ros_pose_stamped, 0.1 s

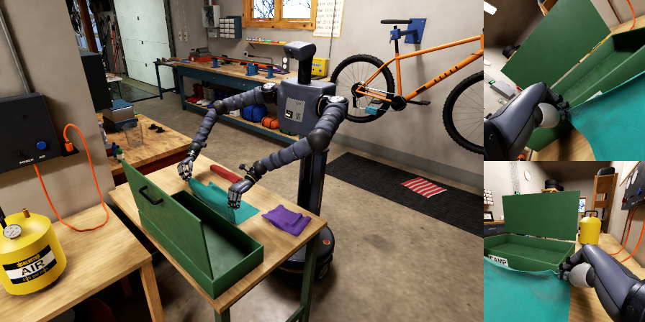R 677 -257 117, 29 68 -68, 91 3 42, 0, tips 16 44 125, 24 52 126, 6 49 127, -13 47 122, -28 49 110. L 674 99 118, 42 6 -91, -91 4 -42, 0, tips 14 -48 123, 24 -54 127, 3 -46 125, -12 -47 122, -28 -49 109. Base. Camera 1371 953 926, -59 -66 -46, -74 68 -2
right_pose: {position: {x: 0.6769, y: -0.2574, z: 0.1168}, orientation: {x: -0.580, y: -0.708, z: -0.387, w: 0.111}}
right_gripper: {position: 0.0000}
right_thumb: {thumb_x: 0.0156, thumb_y: 0.0436, thumb_z: 0.1252}
right_index: {index_x: 0.0235, index_y: 0.0522, index_z: 0.1263}
right_middle: {middle_x: 0.0057, middle_y: 0.0494, middle_z: 0.1268}
right_ring: {ring_x: -0.0127, ring_y: 0.0468, ring_z: 0.1217}
right_little: {little_x: -0.0280, little_y: 0.0488, little_z: 0.1095}
left_pose: {position: {x: 0.6744, y: 0.0989, z: 0.1183}, orientation: {x: -0.682, y: 0.698, z: -0.130, w: 0.174}}
left_gripper: {position: 0.0000}
left_thumb: {thumb_x: 0.0141, thumb_y: -0.0479, thumb_z: 0.1230}
left_index: {index_x: 0.0236, index_y: -0.0543, index_z: 0.1268}
left_middle: {middle_x: 0.0027, middle_y: -0.0457, middle_z: 0.1245}
left_ring: {ring_x: -0.0123, ring_y: -0.0467, ring_z: 0.1219}
left_little: {little_x: -0.0276, little_y: -0.0489, little_z: 0.1090}
base: {forward: 0.0000, left: 0.0000, turn_left: 0.000}

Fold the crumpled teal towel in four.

right_pose: {position: {x: 0.6610, y: -0.2574, z: 0.1127}, orientation: {x: -0.578, y: -0.710, z: -0.389, w: 0.104}}
right_thumb: {thumb_x: 0.0188, thumb_y: 0.0772, thumb_z: 0.1087}
right_index: {index_x: 0.0185, index_y: 0.0307, index_z: 0.1165}
right_middle: {middle_x: 0.0050, middle_y: 0.0386, middle_z: 0.1206}
right_ring: {ring_x: -0.0127, ring_y: 0.0476, ring_z: 0.1216}
right_little: {little_x: -0.0280, little_y: 0.0493, little_z: 0.1095}
left_pose: {position: {x: 0.6576, y: 0.0990, z: 0.1140}, orientation: {x: -0.682, y: 0.697, z: -0.136, w: 0.178}}
left_thumb: {thumb_x: 0.0192, thumb_y: -0.0733, thumb_z: 0.1084}
left_index: {index_x: 0.0187, index_y: -0.0311, index_z: 0.1162}
left_middle: {middle_x: 0.0047, middle_y: -0.0390, middle_z: 0.1211}
left_ring: {ring_x: -0.0123, ring_y: -0.0474, ring_z: 0.1219}
